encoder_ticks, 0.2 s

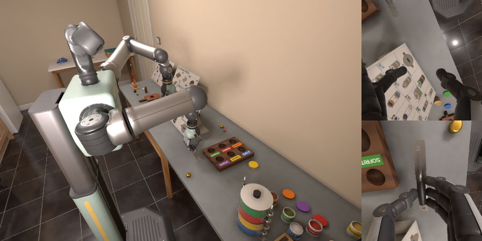R joints 97 -6 -121 84 -59 10 -5, 480 75 887, 0 1 -100, -99 -10 0, 10, tips 0 -15 144, 23 13 146, 0 13 146, -23 12 146. L joints 130 60 -123 130 -79 15 134, 412 300 1074, 0 0 -100, -93 37 0, 53, tips 0 36 145, 23 -101 131, 0 -35 146, -23 -103 129. Torso joints 797. Base. Camera 210 -784 1665, 20 81 -55, 96 -28 -7
3148,1977,671,3001,1382,2159,1993,10,0,-15,144,23,13,146,0,13,146,-23,12,146,3523,2727,645,3523,1146,2224,3572,53,0,36,145,23,-101,131,0,-35,146,-23,-103,129,797,0,0,2048

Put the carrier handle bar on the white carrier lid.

3204,2045,701,3079,1353,2177,1998,0,0,4,135,23,3,142,0,1,141,-23,3,142,3523,2726,646,3523,1147,2224,3573,53,0,36,145,23,-103,129,0,-35,147,-23,-102,129,797,0,0,2048
